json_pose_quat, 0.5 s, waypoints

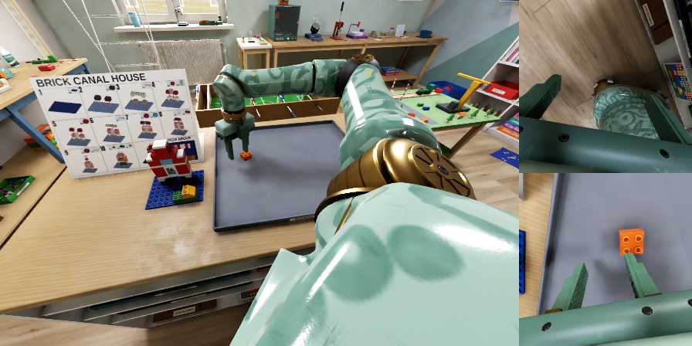R 476 -416 859, 0 1 -100, -28 -96 -1, 49. L 396 239 666, 0 0 -100, 0 -100 0, 110. Base. Head -58 46. Camera 175 -69 1229, 37 -59 -72, -85 -53 0
{"right": {"position": [0.476, -0.416, 0.859], "rotation": [0.007, -0.990, 0.140, 0.001], "gripper": 0.049}, "left": {"position": [0.396, 0.239, 0.666], "rotation": [0.000, 1.000, 0.000, -0.001], "gripper": 0.110}, "base": [0.000, 0.000, 0.000], "head": [-1.012, 0.803]}

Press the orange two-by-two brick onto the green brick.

{"right": {"position": [0.474, -0.458, 0.844], "rotation": [0.002, -0.978, 0.210, -0.001]}}
